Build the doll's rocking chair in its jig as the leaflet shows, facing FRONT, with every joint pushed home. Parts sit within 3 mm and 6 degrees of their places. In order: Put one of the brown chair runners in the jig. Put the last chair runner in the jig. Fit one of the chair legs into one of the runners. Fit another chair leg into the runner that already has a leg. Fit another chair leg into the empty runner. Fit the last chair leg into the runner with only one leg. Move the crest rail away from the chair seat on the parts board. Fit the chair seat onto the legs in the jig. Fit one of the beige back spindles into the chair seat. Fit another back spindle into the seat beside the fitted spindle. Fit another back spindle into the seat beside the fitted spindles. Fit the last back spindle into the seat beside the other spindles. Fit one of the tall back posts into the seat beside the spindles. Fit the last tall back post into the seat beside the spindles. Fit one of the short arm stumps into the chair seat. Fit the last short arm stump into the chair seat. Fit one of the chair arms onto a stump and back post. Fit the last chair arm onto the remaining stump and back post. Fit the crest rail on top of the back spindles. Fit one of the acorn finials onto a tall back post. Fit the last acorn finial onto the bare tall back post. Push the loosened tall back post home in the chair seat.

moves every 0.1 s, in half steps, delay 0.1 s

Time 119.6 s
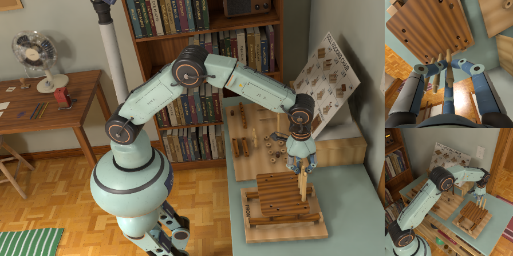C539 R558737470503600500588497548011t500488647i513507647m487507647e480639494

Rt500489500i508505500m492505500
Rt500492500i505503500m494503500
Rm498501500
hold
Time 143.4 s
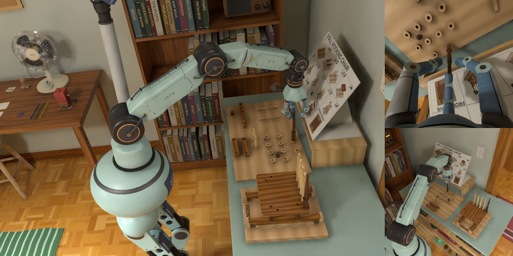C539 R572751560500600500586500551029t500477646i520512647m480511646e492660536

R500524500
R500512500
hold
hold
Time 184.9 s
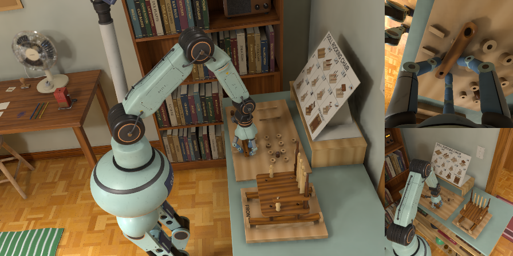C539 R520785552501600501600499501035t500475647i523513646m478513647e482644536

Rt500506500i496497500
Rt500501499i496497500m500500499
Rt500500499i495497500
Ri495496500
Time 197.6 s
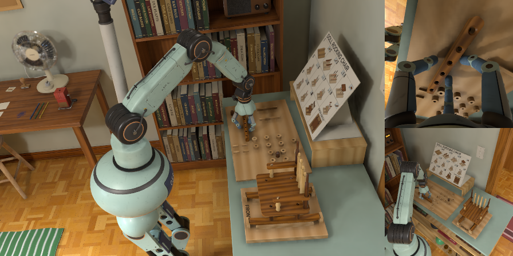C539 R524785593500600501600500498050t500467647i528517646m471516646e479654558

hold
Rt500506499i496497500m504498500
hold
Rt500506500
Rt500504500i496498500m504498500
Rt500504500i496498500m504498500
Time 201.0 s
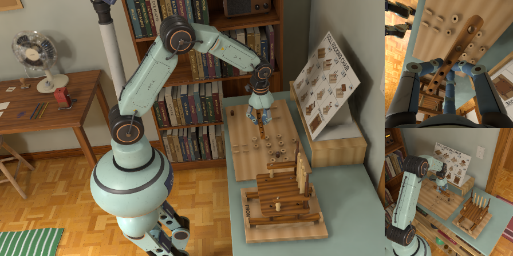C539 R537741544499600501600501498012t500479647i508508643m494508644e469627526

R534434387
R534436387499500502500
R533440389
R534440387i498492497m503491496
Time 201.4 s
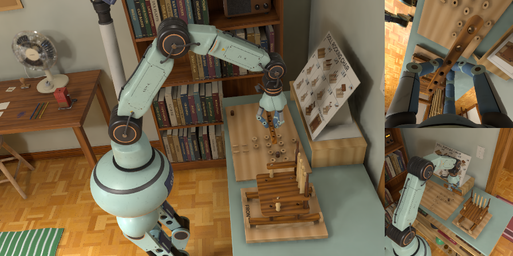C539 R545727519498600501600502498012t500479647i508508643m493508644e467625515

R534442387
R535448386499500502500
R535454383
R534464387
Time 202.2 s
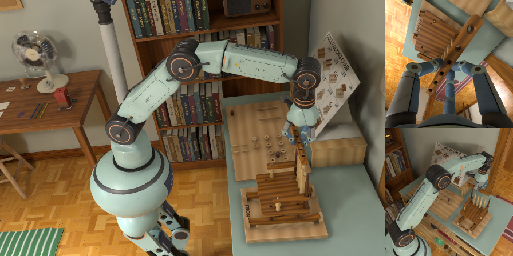C539 R558708472497600501600503498012t500479647i508508643m493508644e477635495

R505518484
R502518497i499492497m501490497
hold
R500502500
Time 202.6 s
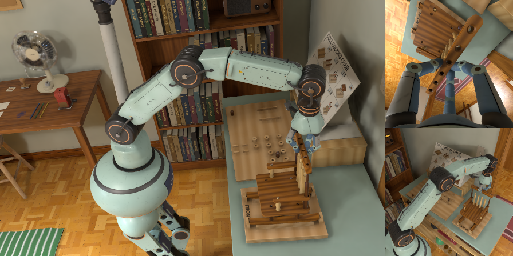C539 R560711467497600501600503498012t500479647i508507643m493507644e479638493

R500500500t500512495i496495497m505493496
hold
R502502501500500503500
R503508500499500507500
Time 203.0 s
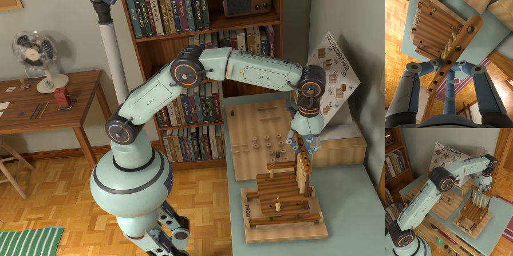C539 R560711467497600501600503498012t500479647i508508643m494508643e479638493

R504514498500500510500
R504518498499502507500
R501518498499502504500
R500516500
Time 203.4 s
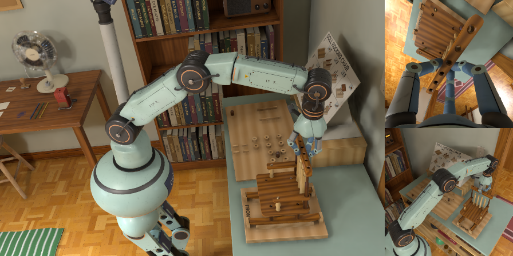C539 R560715466491600501600509497012t500479647i508508643m494508643e482643492

R500520500
R500524500
R500524500
R500522500
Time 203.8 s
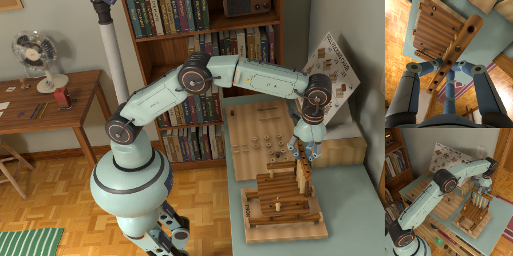C539 R560719466491600500600509497012t500479647i508508643m494508643e483644492

R500520500
R500518500
R500516500
R500514500
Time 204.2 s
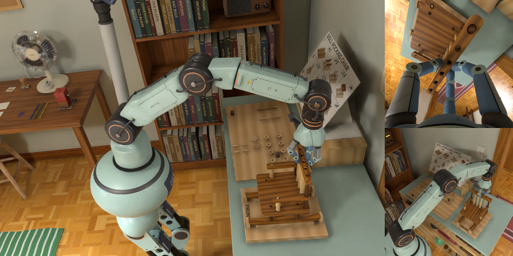C539 R560724466491600500600509497012t500479647i508508643m494508643e484645492

R500510500
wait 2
R500502500t500509496i497495498m504494497
Rt500503499i499498499m501498499
Rt500499500i501501500m499501500
Rt500497500i503502500m497502500
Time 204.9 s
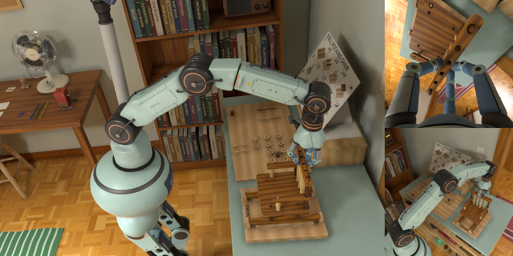C539 R560725466491600500600509497013t500478647i508508643m494508643e484645492

Rt500495499i505503500m495502500
Rt500489499i516507502m482507502
Rt500492500i515506503m483506503
Rt500496500i512504503
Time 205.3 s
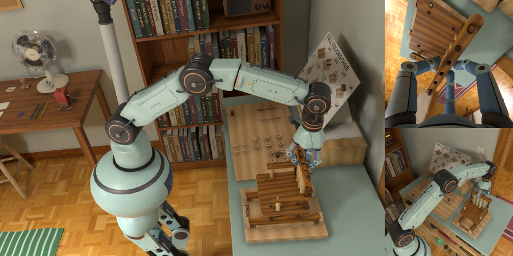C539 R560725466491600500600509497031t500470646i517512644m484512644e484645492

Rt500501500i506502502
Rm497501501
hold
Ri501500500
Rm499500500
hold
R500498500
R500484500
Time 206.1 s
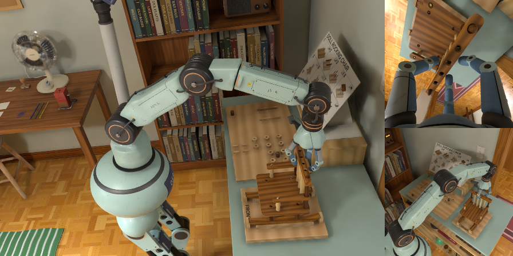C539 R560725466491600500600509497045t500469646i526515646m474515647e484645492

R499470502
R495460509
R493458519503498500500
R480462545
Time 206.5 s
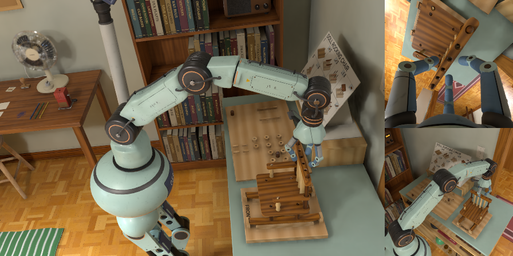C539 R560720467491600500600509497045t500469646i526515646m474515647e483643492

R468468574
R461480596503498500500
R458496609503496500500
R457512614506494499500
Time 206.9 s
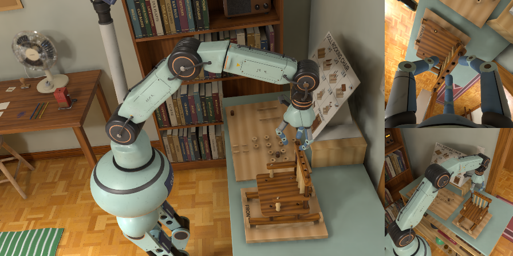C539 R554713482492600502600508499045t500469646i526515646m474515647e476633500

R459526615506494499500
R459534615506494499500
R460538613508494499500
R462542612510492497500
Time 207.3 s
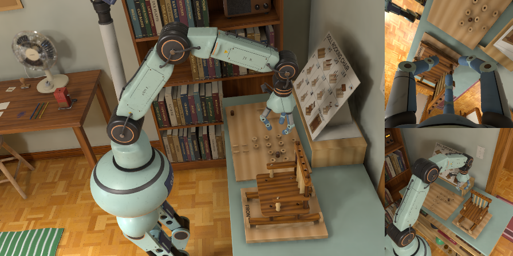C539 R545718508493600505600507503045t500469646i526515646m474515647e468625510

R462544615510492497500
R462544612508492496500
R463548613508492496500
R464548611510492497500
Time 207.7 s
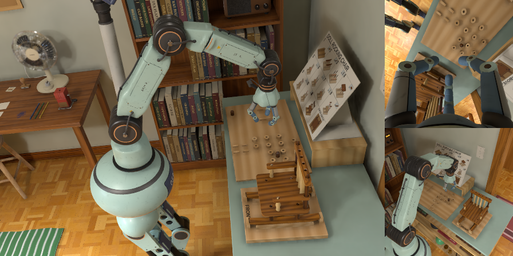C539 R537728534494599510599505510045t500469646i526515646m474515647e464622518

R463550610510492497500
R463550610508490496500
R464550611508490496500
R466550613510492497500
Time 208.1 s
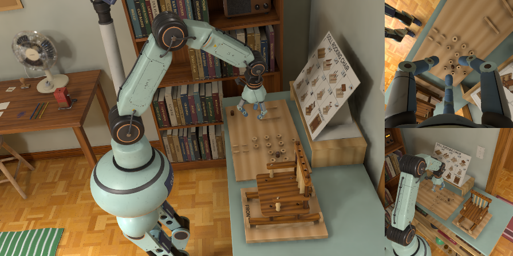C539 R529739558496599515599501516045t500469646i526515646m474515647e464624528

R464552611510494497500
R464552611508494496500
R466552610508494496500
R464554611508494496500
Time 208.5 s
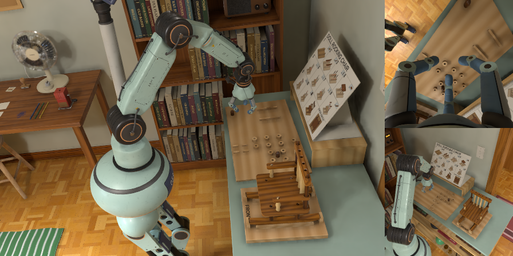C539 R521750583498598520598498522045t500469646i526515646m474515647e466628540

R466556610505494496500
R469558602504496498500
R471560596504498498500
R477556576504498498500
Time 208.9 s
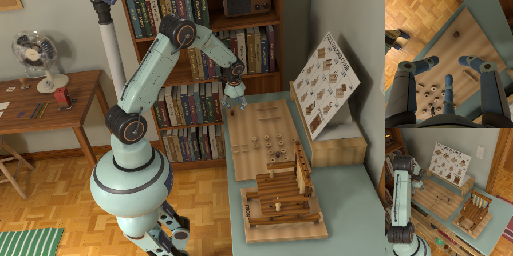C539 R513762607499597523597495526045t500469646i526515646m474515647e468637554

R484552553
R493544532
R499530514
R501516506
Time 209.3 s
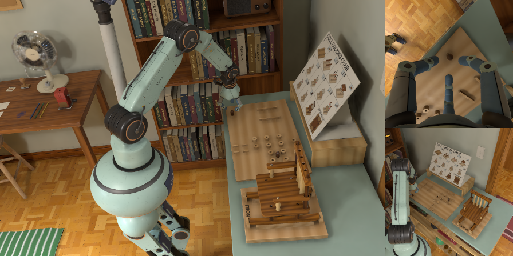C539 R509774620499597524596495527045t500469646i526515646m474515647e469646564

hold
hold
hold
R502510501t500504500i496498500m504497500
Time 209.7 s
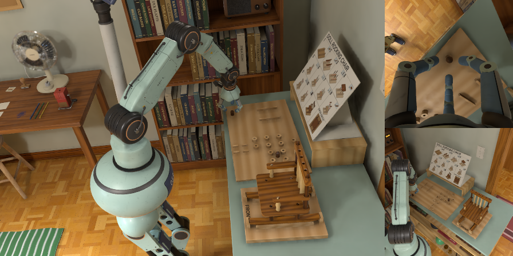C539 R509776621499597524596494527045t500469646i526515646m474515647e470648565

R500520503501500498500
R499530507t500504500m504497500
R498534509t500504500i496498500m504498500
R499530507t500504500i497498500
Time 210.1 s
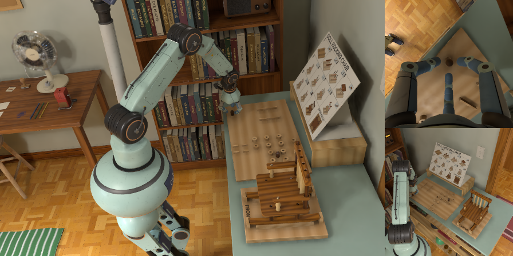C539 R509781622500597525596494526036t500473646i522513646m477513647e471651566

R501522506t500502500i497498499m504498499
Rt500506498i493495497m508495497
R499502502t500502499i498498499m503498499
Rt500505498i494496498m506496497
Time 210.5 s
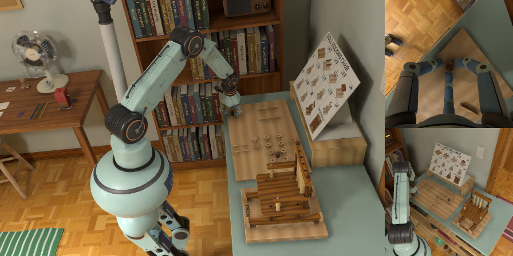C539 R509784623500597525596493526025t500478645i517510645m483510645e472654568

Rt500499501i501501501m500500501
Rt500501502i499500502m501500502
Rt500501502i500500502
R503500500t500503501i498499501m502499501
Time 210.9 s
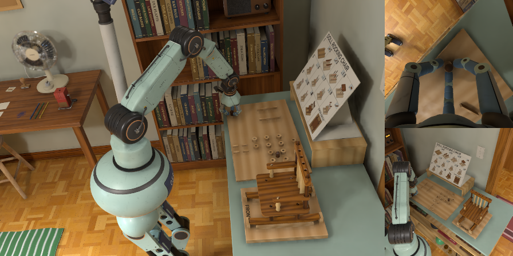C539 R509785623500597525596493526022t500479646i516510646m484509646e472654568

Rt500505500i497498500m504498500
R500500500t500505500i496498500m504497500
Rt500505500i496498500m504497500
Rt500503498i497498498m504498498
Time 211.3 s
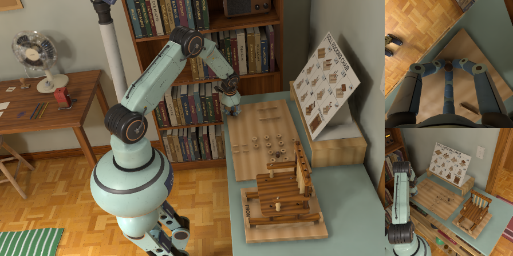C539 R509784623500597525596493526016t500484647i514508647m487508647e472655568

Rt500510495i488493493m513492492
Rt500517490i480488486m521488485
Rt500519489i477487484m523487483
R500498500t500518490i478487485
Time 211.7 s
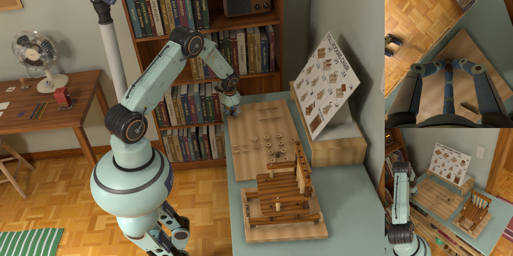C539 R509785623500597525596493526012t500485646i512507645m488507646e472654568

R501484496i479487486m522487485
R500468490
R503450477
R508440461
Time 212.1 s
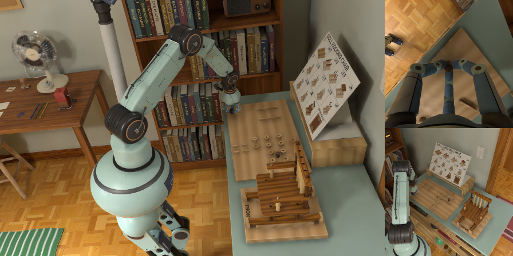C539 R509780621500597525596493526011t500486646i512507645m489507646e471652566

R520436435
R527438410497500500500
R531442395
R533444386494500501500
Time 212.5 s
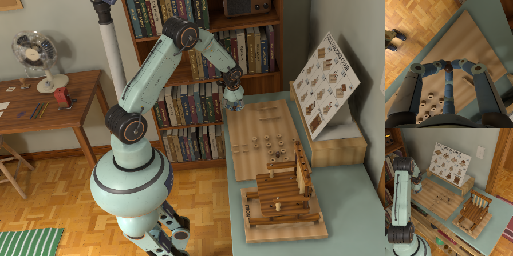C539 R514766605500597524596493526011t500486646i512507645m489507646e469640555

R533448386494498501500
R534448384494498501500
R535450383493498499500
R533452382493498499500
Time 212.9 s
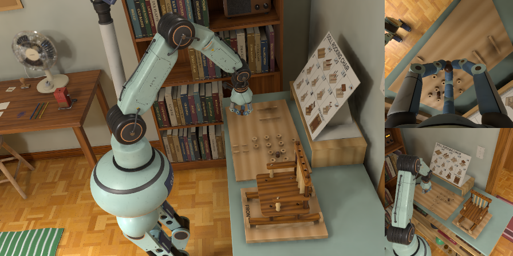C539 R521754580500598522596494528011t500486646i512507645m489507646e468630540

R533452382492498501500
R533452382492500501500
R535452383492500501500
R535454383492498501500
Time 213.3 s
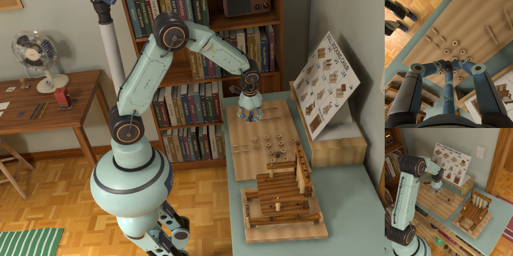C539 R528743554500598517596495529011t500486646i512507645m489507646e464624527

R536456381490498500500
R537456380491498498500
R535456380493498499500
R535458380492500501500
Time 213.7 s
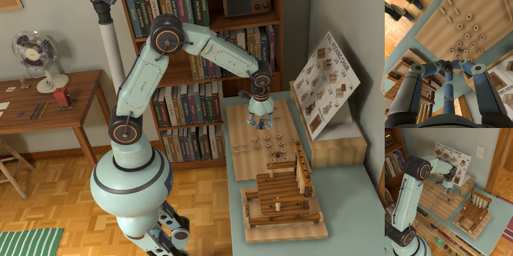C539 R535733527500599512595496530011t500486646i512507645m489507646e463621517

R537460380492500501500
R537462380493498499500
R537462377493498499500
R536462379
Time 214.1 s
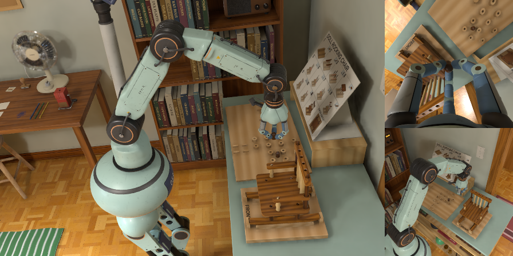C539 R543724500500600508595498531011t500486646i512507645m489507646e464623508

R536464381496500499500
R536466381
R536466379497500500500
R535468383
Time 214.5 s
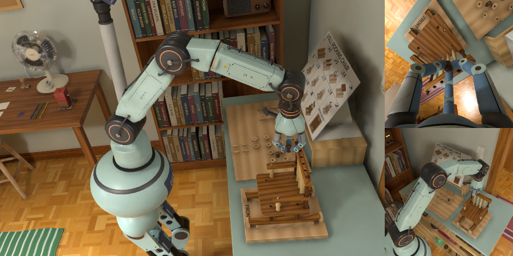C539 R550716474500600506595498532011t500486646i512507645m489507646e469628497

R531474398
R527480412
R520490435
R514500455
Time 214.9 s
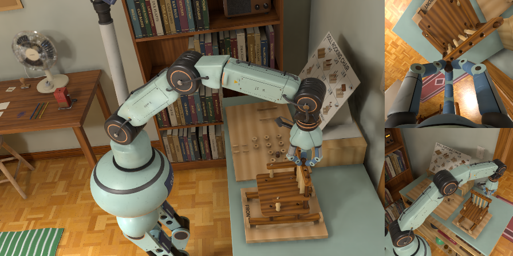C539 R556710452499600506595499531011t500486646i512507645m489507646e477639486

R507510478
R502518494
R500514500
hold
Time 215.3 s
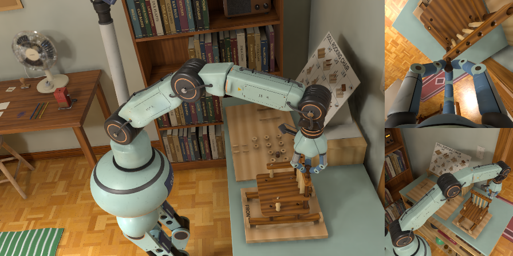C539 R557713448500600505595499531011t500486646i512507645m489507646e479644482

hold
hold
R503508500
R506514499501500498500
R503516500
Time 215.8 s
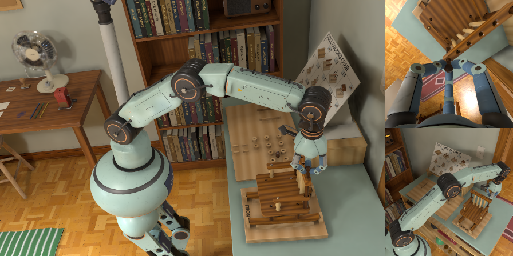C539 R558714447500600505595498531011t500486646i512507645m489507646e479644482

R500514500
R500514500
R500514500
R500512500
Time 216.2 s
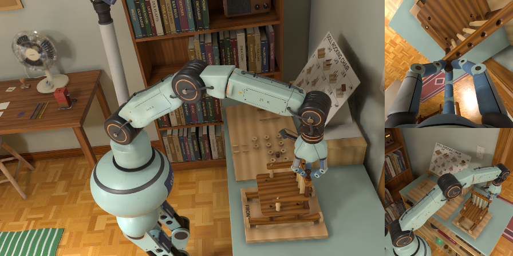C539 R558718447500600506595498531011t500486646i512507645m489507646e480644482

R500510500
R500506500
hold
hold
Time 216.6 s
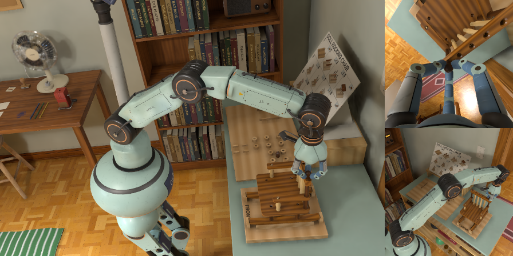C539 R558719447500600506595498531011t500486646i512507645m489507646e480645482

Rt500513493i485491491m516489489
Rt500505498i494497497m506496497
Rt500499500i501500500m499500500
Rt500497500i503502500m497502500
Rt500495500i504502500m496502500
Rt500494500i506503500m493504500
